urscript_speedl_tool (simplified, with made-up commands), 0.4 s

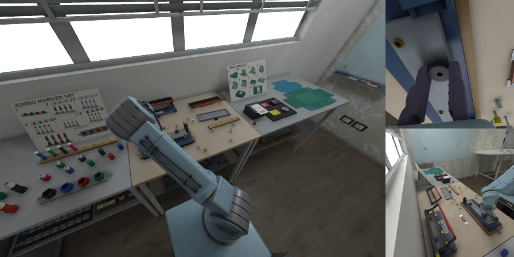R -251 605 520, 0 100 -1, -38 0 92, 23. Head -23 46. Camera 669, 0 72 70, 100 0 0

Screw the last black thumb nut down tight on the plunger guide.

speedl(in_tool([-0.022, -0.008, 0.000, -0.01, 0.01, 2.11]), a=5)
rq_move(205)
set_head([0.00, 0.00])
